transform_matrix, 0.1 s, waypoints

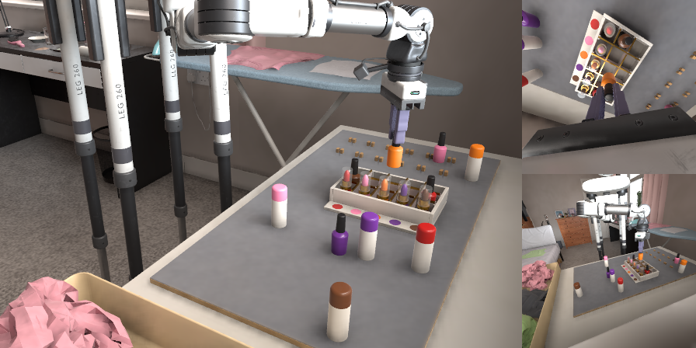R 678 196 173, 0 1 -100, -85 53 0, 15. Base. Camera 1224 -638 540, -69 59 -43, 65 76 0
matrix: -0.526 -0.850 0.003 0.678 -0.850 0.526 0.007 0.196 -0.007 0.001 -1.000 0.173; gripper: 0.015
base: 0.000 0.000 0.000

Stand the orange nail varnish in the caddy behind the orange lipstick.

matrix: -0.527 -0.850 -0.003 0.677 -0.850 0.527 0.009 0.196 -0.006 0.007 -1.000 0.165; gripper: 0.010
base: 0.000 0.001 0.000
